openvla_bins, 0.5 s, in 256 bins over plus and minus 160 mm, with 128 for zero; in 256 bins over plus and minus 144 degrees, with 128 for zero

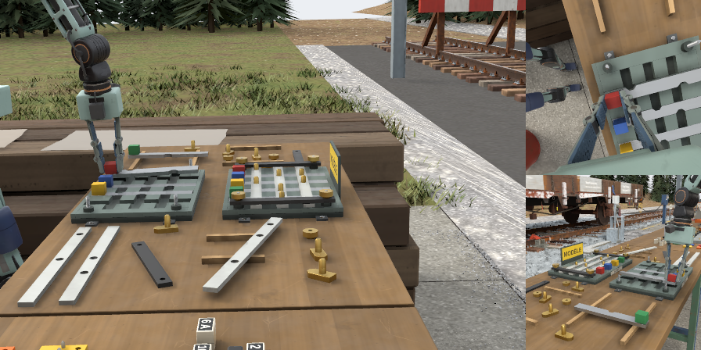R -375 -30 1749, 8 92 38, 100 -8 -1, 29. Base. Camera 439, -2 -97 -24

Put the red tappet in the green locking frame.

127 134 128 128 128 128 36 128 128 128
